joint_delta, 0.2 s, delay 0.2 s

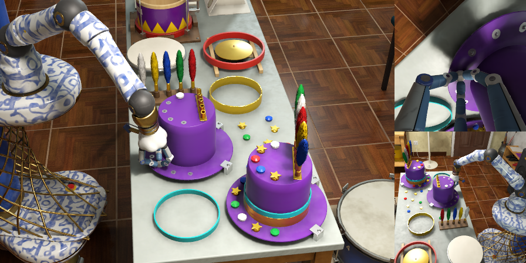R joints 23 53 -9 78 22 50 -81, 577 -230 44, 10 14 -99, 77 62 16, 12, tips 0 -13 142, 14 6 144, -11 8 143. Torso joints 497. Base. Camera 951 -1513 1260, -15 76 -64, 98 17 -2

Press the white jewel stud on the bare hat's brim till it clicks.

R504503504499503499496526t500484506i508506502m489504503
